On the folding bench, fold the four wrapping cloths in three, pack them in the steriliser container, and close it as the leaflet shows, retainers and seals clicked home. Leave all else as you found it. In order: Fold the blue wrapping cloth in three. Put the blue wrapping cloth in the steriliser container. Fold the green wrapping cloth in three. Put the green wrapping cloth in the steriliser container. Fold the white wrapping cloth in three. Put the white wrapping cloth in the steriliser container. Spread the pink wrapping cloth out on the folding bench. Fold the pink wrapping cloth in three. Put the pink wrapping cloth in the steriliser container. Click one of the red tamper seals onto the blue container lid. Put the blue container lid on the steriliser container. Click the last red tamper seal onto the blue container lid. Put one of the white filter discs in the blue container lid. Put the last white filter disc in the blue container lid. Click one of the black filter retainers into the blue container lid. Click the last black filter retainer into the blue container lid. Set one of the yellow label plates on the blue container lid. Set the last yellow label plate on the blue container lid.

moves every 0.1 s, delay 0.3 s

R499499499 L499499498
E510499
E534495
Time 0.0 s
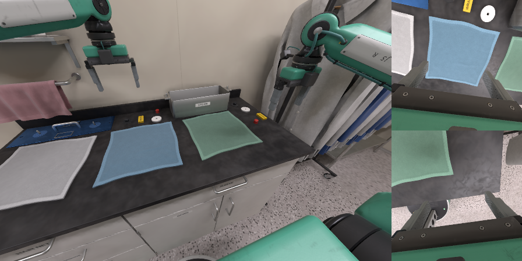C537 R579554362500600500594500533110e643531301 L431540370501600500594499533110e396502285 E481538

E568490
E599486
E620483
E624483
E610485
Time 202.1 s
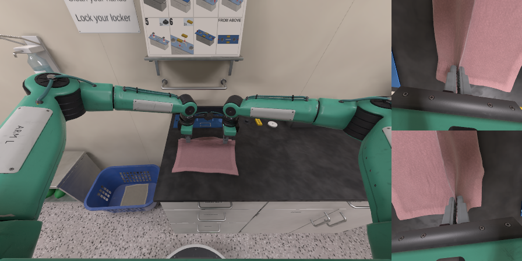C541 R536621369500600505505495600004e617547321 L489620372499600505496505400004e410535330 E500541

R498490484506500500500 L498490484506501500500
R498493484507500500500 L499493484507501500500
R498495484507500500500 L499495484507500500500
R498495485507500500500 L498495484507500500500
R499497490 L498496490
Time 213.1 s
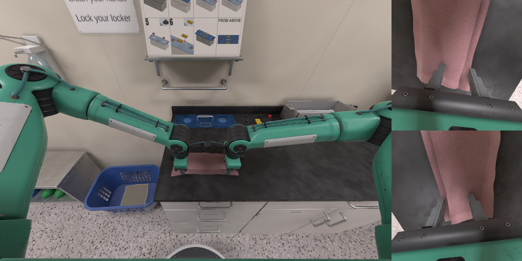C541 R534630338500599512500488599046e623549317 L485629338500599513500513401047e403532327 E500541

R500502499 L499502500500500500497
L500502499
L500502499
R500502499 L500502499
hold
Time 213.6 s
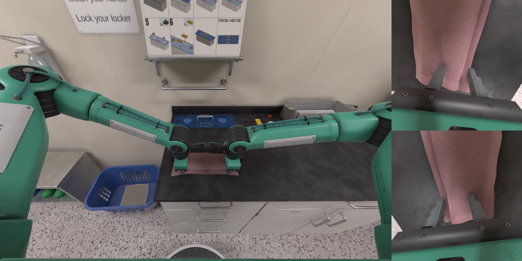C541 R534631338500599513500487599046e623549317 L485630339500599513500513401044e403533328 E500541

hold
L500502499500500500503
hold
hold
L500502499500500500497
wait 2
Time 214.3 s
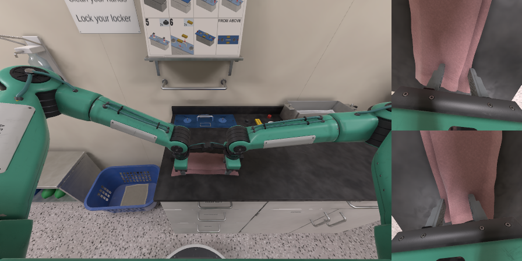C541 R534631338500599513500487599046e623550317 L485630339500599513500513401047e403533328 E500541

L500502499499500499496
R500501499499499500500 L500502499499500499509
R500502499499499499496 L499501499499500500497
L499502499500500500496
R500501499501500500500
L500501499501500500500
R500502499501500500494 L500502499501500500495
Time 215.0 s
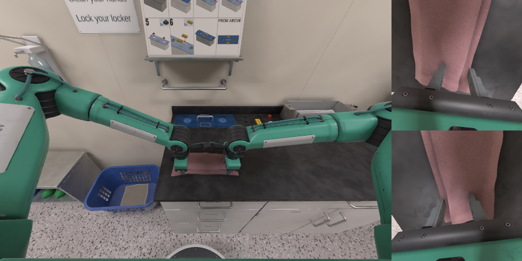C541 R534631338500599512499488599042e622549318 L485631339500599512500512401040e403534328 E500541

L500502500501500500500
R499502499501500500500
L499502499501500500500
R500502499501500500495 L499502499501500500495
L499502499501500500500
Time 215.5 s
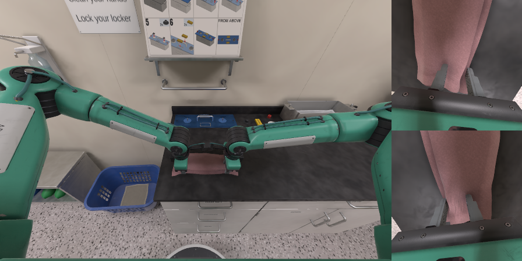C541 R534631339500599514499486599036e622550317 L485631339500599514500514401036e403534328 E500541

R500502499501500500500
L499502499501500500500
R500501499501500500496 L499502499501500500496
hold
R500502499501500500500 L499502499501500500500
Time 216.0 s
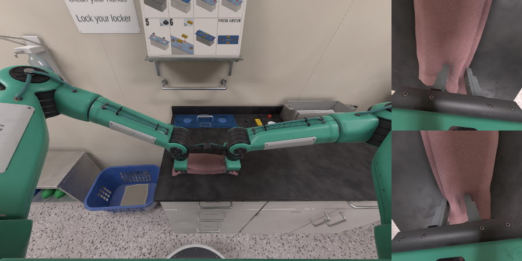C541 R534631338500599516499484599032e623550317 L485630339501599516500516401032e403533328 E500541

hold
R500502499501500500495 L499502499501500501495
hold
R500502499501500500500 L500502499501500500500
hold
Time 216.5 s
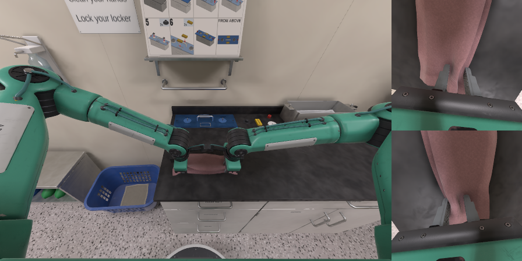C541 R534631339500598518499482598024e623550317 L485630339500598518500518402024e403533328 E500541

R500502499501501500496 L499503499501501500496
hold
R500502499501500500500 L499502499
L499502499501500500500
R500502500501500499495 L499502499501500500496
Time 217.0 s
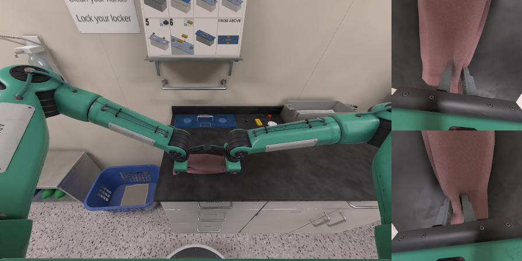C541 R534631339500598520500480598020e623550317 L485630339501598520500520402020e403533328 E500541

hold
R500502499501500500500 L499503499500500501500
L499503498501500501500
R500502500501500500495 L499502498501500500495
L499502499501500500500
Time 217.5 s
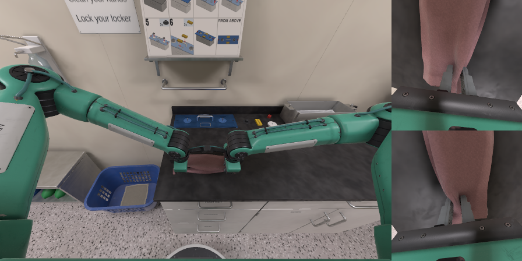C541 R534631339500598522499478598016e623550317 L485630339501598522500522402017e404533328 E500541

R500502499501500500500 L499503499
hold
R500502499501500500494 L499503499500500500493
R500502499500500500494 L499502499500500500493
hold
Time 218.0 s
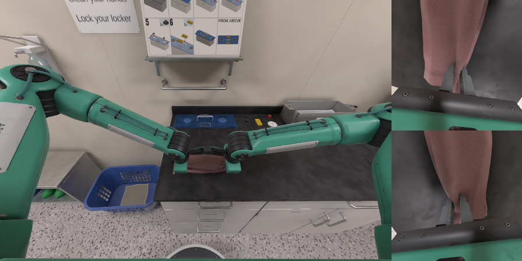C541 R534631339500597523499477597012e623550317 L485630339500597524500524403013e404533328 E500541

hold
R500502499 L499503499
hold
hold
L499502499
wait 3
L499503499
hold
L499502499
hold
hold
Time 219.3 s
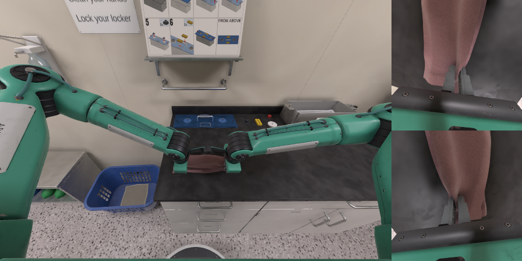C541 R534631339500597524499476597006e623550317 L485630339501597524500524403009e404533328 E500541

hold
L499503499
hold
hold
L499502499
hold
hold
L499503499
hold
hold
L499502499
hold
hold
hold
hold
L499503499
hold
L499502499
hold
hold
hold
L499503499
hold
L499502499
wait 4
L499503499
hold
L499502499
hold
hold
L499503499
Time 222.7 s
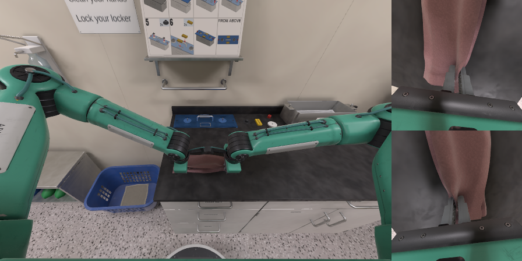C541 R534631339500597524499476597006e623550317 L485630339501597524500524403009e404533328 E500541

hold
hold
L499502499
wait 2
R500497500 L499498500
R500492501500501499500 L499493501500500501500
R499490501500501499490 L499490502
R499489501 L499488502
R499488501 L499487501
R499489501 L500489501
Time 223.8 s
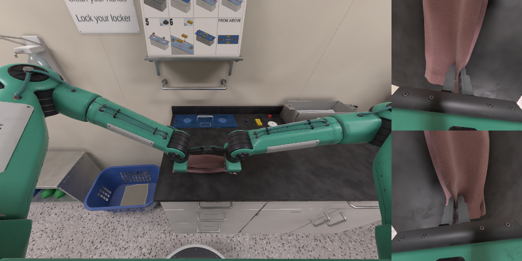C541 R534629339501597524500476597006e623548317 L485628339500597524500524403008e403531327 E500541

R499493500 L500493501
R500497500
hold
L500499499501500500500
hold
